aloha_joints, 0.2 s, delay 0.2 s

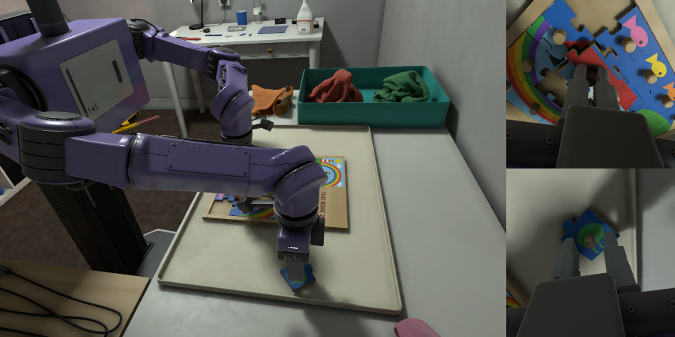R joints 93 24 66 47 -45 -90 42, 662 -253 39, 0 0 -100, 8 -100 0, 30. L joints 73 6 101 78 -70 -116 -26, 494 -56 48, 0 0 -100, -72 69 0, 11. Torso joints 663. Base. Camera 740 -616 534, -29 76 -58, 95 29 -10
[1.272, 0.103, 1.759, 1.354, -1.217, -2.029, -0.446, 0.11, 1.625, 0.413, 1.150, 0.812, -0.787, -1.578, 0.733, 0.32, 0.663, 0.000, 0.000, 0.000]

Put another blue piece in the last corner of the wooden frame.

[1.250, 0.104, 1.743, 1.345, -1.255, -1.993, -0.471, 0.07, 1.600, 0.397, 1.142, 0.786, -0.793, -1.551, 0.712, 0.06, 0.663, 0.000, 0.000, 0.000]
